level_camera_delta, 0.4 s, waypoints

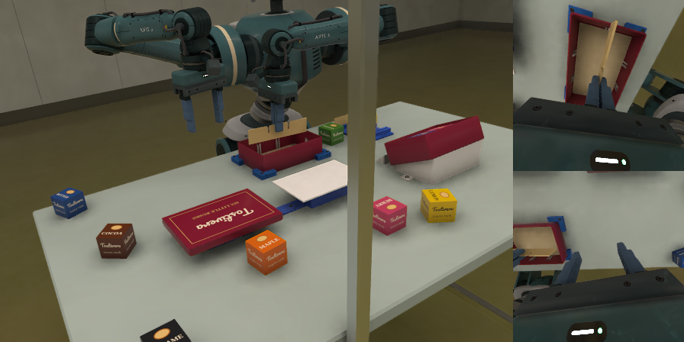R -139 304 941, 0 100 0, -74 0 -67, 66. L 24 377 1079, -5 100 -3, -52 0 86, 2. Base. Camera 469, -3 42 91, 100 8 0

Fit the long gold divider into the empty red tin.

R500500500 L502509501503500496501 B500500500
